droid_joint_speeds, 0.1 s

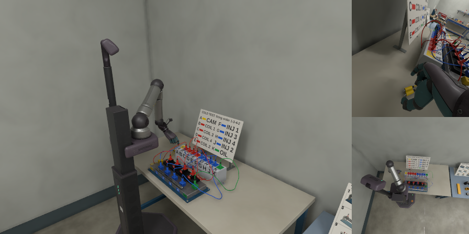R joints -31 56 9 109 113 -52 10, 442 129 68, 29 2 -96, 5 -100 0, 45, tips 14 6 121, 15 88 122, 7 43 74, -10 40 66, -21 39 59. Torso joints 806. Base. Camera -579 -1273 903, 56 76 -32, 79 -61 -4

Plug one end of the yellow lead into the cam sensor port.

[-0.12, -0.05, -0.14, 0.24, -0.48, 0.20, 0.28, 0.53, 0.000, 0.000, 0.000, 0.000, 0.000, 0.000, 0.000, 0.000, 0.000, 0.000, 0.000, 0.000, 0.000, 0.000, 0.000, 0.000, 0.000, 0.000, 0.00]
